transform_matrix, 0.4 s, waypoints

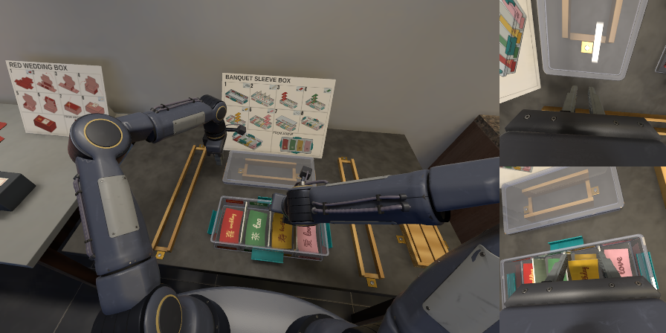R 397 -54 77, 48 7 -87, -7 -99 -12, 58. L 584 195 56, 1 0 -100, -100 -1 -1, 20. Base. Camera 50 11 655, 65 9 -76, 13 -99 0
right matrix: 0.874 -0.070 0.480 0.397 -0.118 -0.991 0.069 -0.054 0.471 -0.117 -0.874 0.077; gripper: 0.058
left matrix: 0.014 -1.000 0.007 0.584 -1.000 -0.014 -0.003 0.195 0.003 -0.007 -1.000 0.056; gripper: 0.020
base: 0.000 0.000 0.000

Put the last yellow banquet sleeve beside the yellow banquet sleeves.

right matrix: 0.874 -0.070 0.481 0.397 -0.118 -0.991 0.070 -0.053 0.471 -0.118 -0.874 0.072; gripper: 0.073
left matrix: 0.014 -1.000 0.007 0.583 -1.000 -0.014 -0.003 0.195 0.003 -0.007 -1.000 0.056
